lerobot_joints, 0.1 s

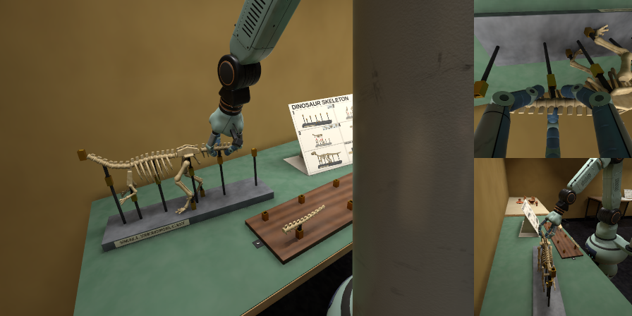R joints -8 4 125 -5 14 -38, 476 69 183, 50 7 -87, 54 75 37, 30, tips 0 -23 147, 20 11 147, -20 12 147. Torso joints 284. Base. Camera -91 310 408, 82 -43 -39, -50 -86 -9
{"j1.pos": -8.3, "j2.pos": 4.2, "j3.pos": 124.8, "j4.pos": -4.9, "j5.pos": 13.6, "j6.pos": -37.7, "grip.pos": 21, "thumb_x.pos": 0.0, "thumb_y.pos": -23.1, "thumb_z.pos": 146.8, "index_x.pos": 19.5, "index_y.pos": 11.0, "index_z.pos": 146.6, "middle_x.pos": -20.4, "middle_y.pos": 11.7, "middle_z.pos": 146.6, "t1.pos": 283.8, "forward.pos": 0.0, "left.pos": 0.0, "turn_left.pos": 0.0}

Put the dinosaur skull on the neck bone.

{"j1.pos": -8.3, "j2.pos": 3.2, "j3.pos": 125.1, "j4.pos": -4.7, "j5.pos": 14.3, "j6.pos": -37.9, "grip.pos": 31, "thumb_x.pos": 0.0, "thumb_y.pos": -32.1, "thumb_z.pos": 146.8, "index_x.pos": 28.5, "index_y.pos": 16.0, "index_z.pos": 146.6, "middle_x.pos": -28.4, "middle_y.pos": 16.7, "middle_z.pos": 146.6, "t1.pos": 283.8, "forward.pos": 0.0, "left.pos": -0.1, "turn_left.pos": 0.0}
